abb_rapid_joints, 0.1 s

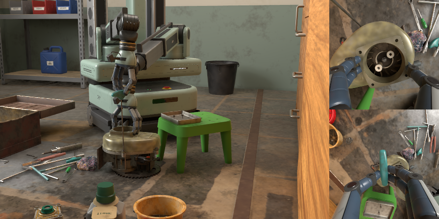R joints 15 95 181 -7 -94 145, 627 -356 343, 0 -12 -99, -95 -32 4, 9, tips 0 -14 145, 12 13 146, -12 12 147. L joints -45 79 227 2 -69 73, 528 -313 166, 11 -15 -98, -88 -48 -3, 88, tips 0 53 145, 12 -54 146, -12 -51 145. Torso joints 18. Camera 1989 -900 585, -87 45 -21, 46 89 0
T_ROB_R: MoveAbsJ [15.2,95.5,181.4,-6.7,-93.6,145.4], vmax, fine, tool0;
T_ROB_R: g_MoveTo 9.5;
T_ROB_R: Set_thumb [0.0,-14.0,144.9];
T_ROB_R: Set_index [11.5,12.8,145.8];
T_ROB_R: Set_middle [-11.5,12.4,147.3];
T_ROB_L: MoveAbsJ [-44.8,79.2,226.7,1.8,-68.7,72.8], vmax, fine, tool0;
T_ROB_L: g_MoveTo 87.9;
T_ROB_L: Set_thumb [0.0,52.5,144.9];
T_ROB_L: Set_index [11.5,-53.6,146.5];
T_ROB_L: Set_middle [-11.5,-51.2,145.1];
Set_torso [17.6];

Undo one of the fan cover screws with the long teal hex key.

T_ROB_R: MoveAbsJ [15.2,95.2,181.2,-6.7,-93.4,145.5], vmax, fine, tool0;
T_ROB_R: g_MoveTo 0.0;
T_ROB_R: Set_thumb [0.0,11.7,131.0];
T_ROB_R: Set_index [11.5,-8.0,137.0];
T_ROB_R: Set_middle [-11.5,-15.5,131.4];
T_ROB_L: MoveAbsJ [-44.9,78.3,228.8,1.7,-67.7,73.2], vmax, fine, tool0;
T_ROB_L: g_MoveTo 72.6;
T_ROB_L: Set_thumb [0.0,17.2,140.1];
T_ROB_L: Set_index [11.5,-25.6,144.9];
T_ROB_L: Set_middle [-11.5,-21.5,143.5];
Set_torso [16.8];
